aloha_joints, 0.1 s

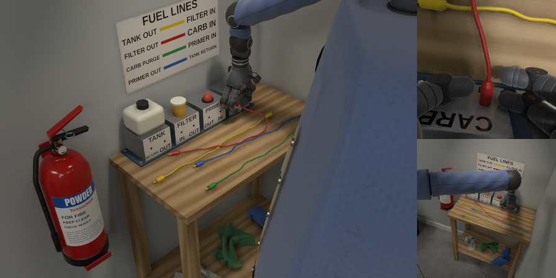R joints 82 81 -113 69 -59 8 10, 546 -943 45, 2 -2 -100, 33 94 -1, 24, tips 0 -24 159, 15 23 160, -15 23 160. Torso joints 887. Base. Camera 64 424 919, 34 -75 -57, -92 -39 -4
[1.430, 1.422, -1.972, 1.209, -1.023, 0.142, 0.179, 0.16, 0.000, -0.024, 0.159, 0.015, 0.023, 0.160, -0.015, 0.023, 0.160, 0.887, 0.000, 0.000, 0.000]

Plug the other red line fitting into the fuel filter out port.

[1.435, 1.427, -1.969, 1.214, -1.030, 0.138, 0.177, 0.17, 0.000, -0.028, 0.159, 0.015, 0.027, 0.160, -0.015, 0.027, 0.160, 0.887, 0.000, 0.000, 0.000]
